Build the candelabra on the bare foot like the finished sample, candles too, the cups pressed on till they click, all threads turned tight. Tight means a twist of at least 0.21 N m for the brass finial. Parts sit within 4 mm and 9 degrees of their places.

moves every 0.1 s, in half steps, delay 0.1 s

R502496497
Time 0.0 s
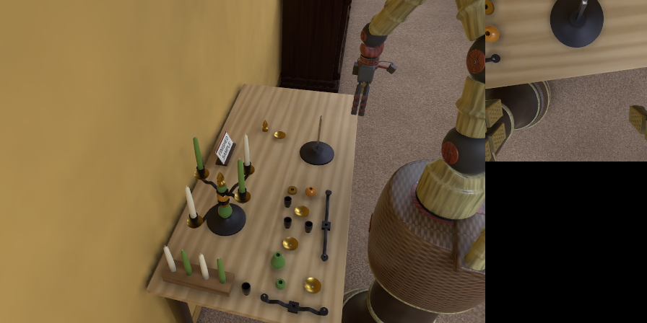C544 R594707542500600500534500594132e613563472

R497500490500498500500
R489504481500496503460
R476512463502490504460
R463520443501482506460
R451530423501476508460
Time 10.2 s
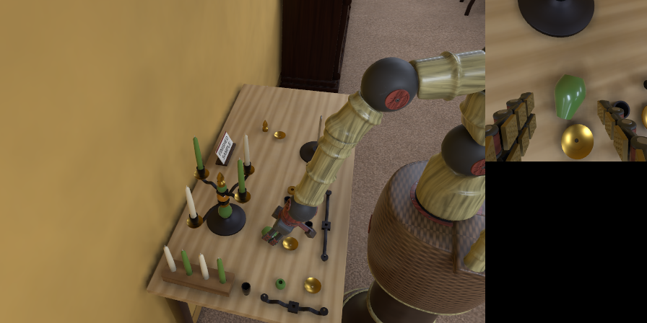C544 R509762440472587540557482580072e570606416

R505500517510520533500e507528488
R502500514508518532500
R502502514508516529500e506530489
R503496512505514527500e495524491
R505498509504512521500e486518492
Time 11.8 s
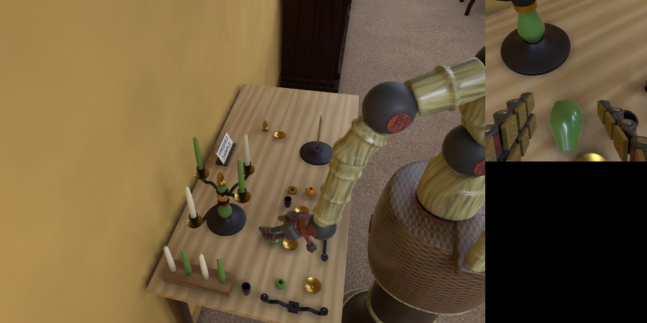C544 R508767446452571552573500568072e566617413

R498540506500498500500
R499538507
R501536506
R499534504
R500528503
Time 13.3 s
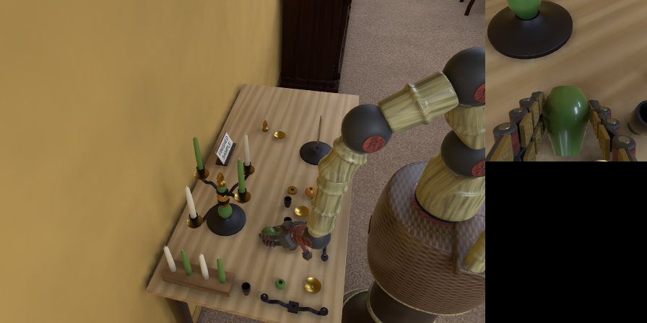C544 R506782448452571552573500569049e560631414

R503478502
R505462504501500498500
R508454509502500497500
R511452519505500491500
R516462528510500485500
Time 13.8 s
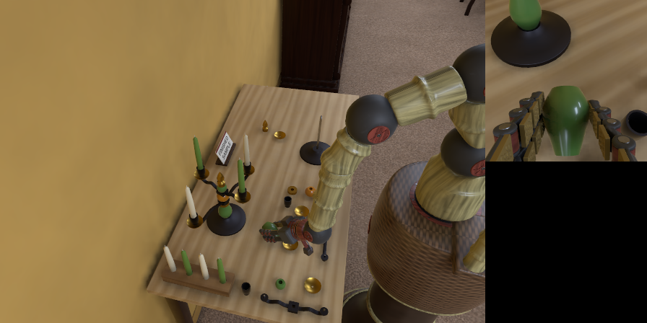C544 R507774450454571552572496569049e562622415

R518470535510502480500
R523478539511502476500
R525480540510500475500
R526480541510500475500
R527476544510500475500
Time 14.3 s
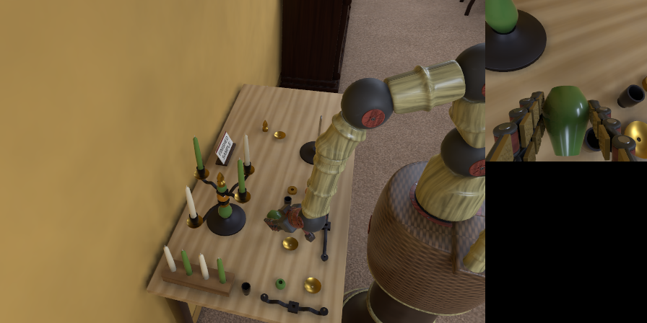C544 R513768460470575560569473567049e558615419

R527474547509500472500
R530474552508500468500
R534472557506500464500
R536470561504500462500
R536468564502498461500
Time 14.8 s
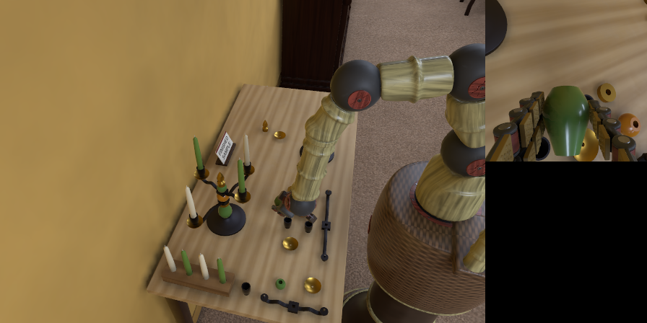C544 R519762473490577563558453566049e552608427

R538468565501498460500
R539468564498498460500
R539468564495498461500
R539466567494498459500
R538466568492498461500
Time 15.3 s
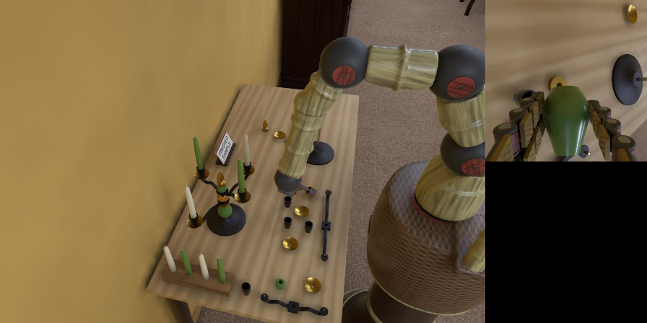C544 R529755490516577561536437569049e548601440

R539468567490496464500
R537468562489496466500
R535470558489498469500
R530472552489498471500
R529474548489498476500
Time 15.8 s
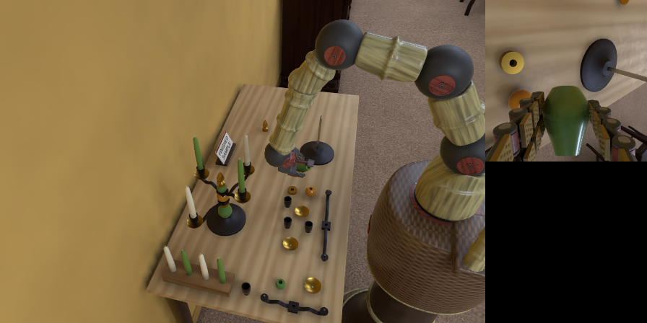C544 R537748505538575554516437576049e548599453

R527474547489498476500
R528476545487498477500
R528476545487498477500
R530474546486498479500
R529474548486498479500
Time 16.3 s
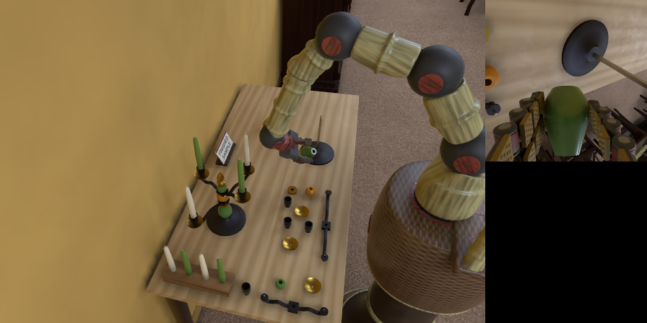C544 R544742517552572546502445583049e549599463

R527474547486498479500
R528476545485498478500
R527474547483496479500
R528474545482498481500
R528472545484498482500
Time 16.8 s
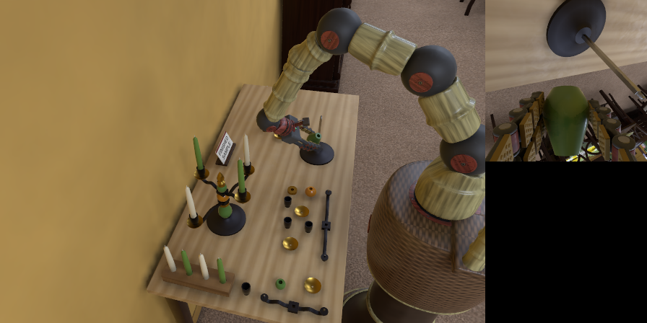C544 R550736530564567537491459591049e552601473

R531474545484498482500
R528474545482498481500
R528474545482498481500
R527472547482498481500
R527472547482498484500
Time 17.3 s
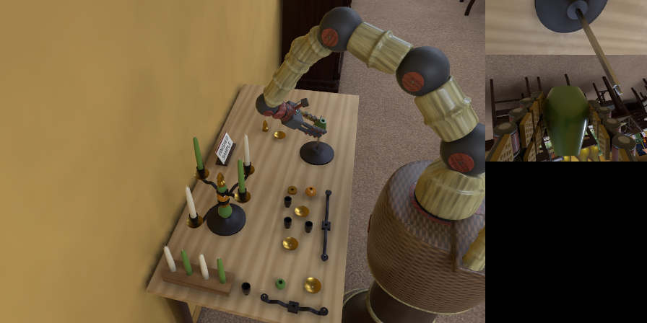C544 R558730544576560526484479596049e555605483

R528474545481500485500
R528476542481500485500
R526480538484498485500
R521484534486498486500
R517488526487500490500
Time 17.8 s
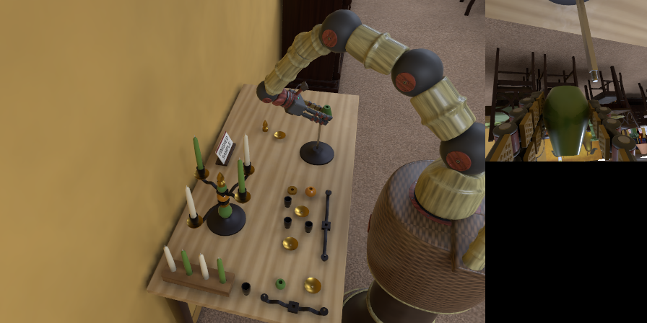C544 R563726554582554518482495598049e557611491

R514492518492500494500
R510494510495498496500
hold
hold
hold
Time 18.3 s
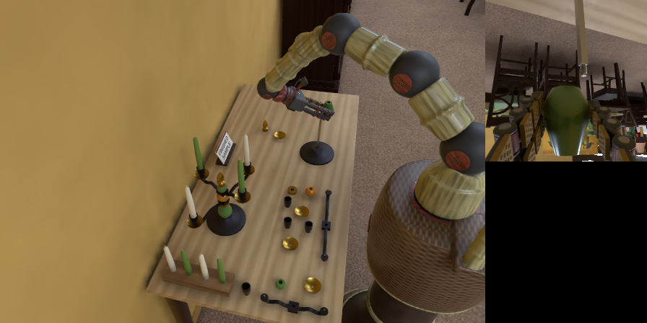C544 R565725558584552516482500598049e558613494

hold
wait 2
R501496496
hold
R502494494
R501494496
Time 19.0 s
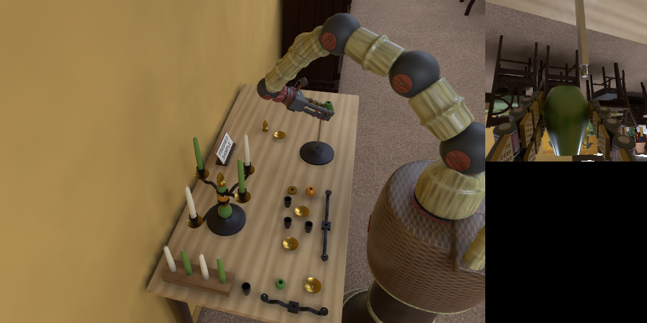C544 R565725557584552516482500598049e558613493

hold
hold
R495496506498502499500
R488498516
R484500520
R482500519501500498500
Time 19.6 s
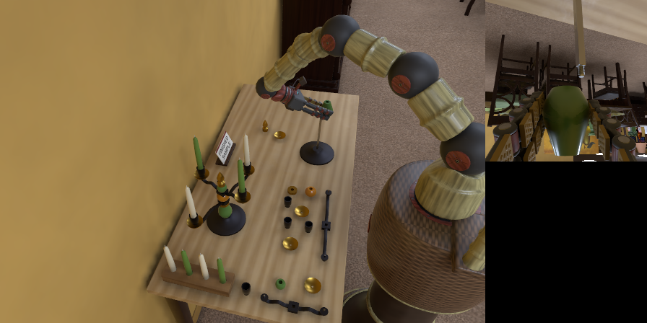C544 R563725560584552514483501599049e557617495

R489500511
R493502505
R500502500
R501506498
R501508498
